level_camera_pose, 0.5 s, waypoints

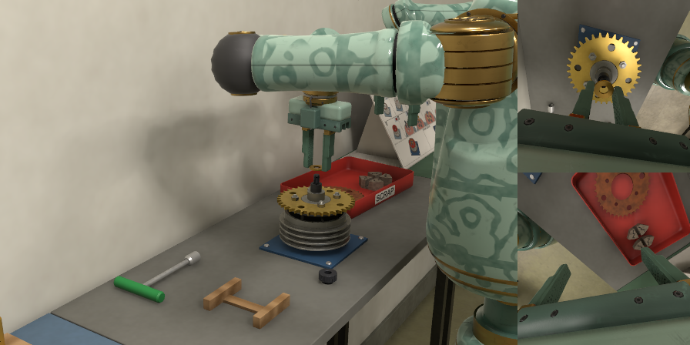R 305 350 1451, 0 100 0, -44 0 90, 110. L 114 389 1219, -1 100 0, 83 1 -56, 29. Base. Camera 1402, 0 32 95, 100 0 0
R576587613500600500456500590110 L528597555499600500583501444029 B500500500

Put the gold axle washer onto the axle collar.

L528599555500600500583500444025
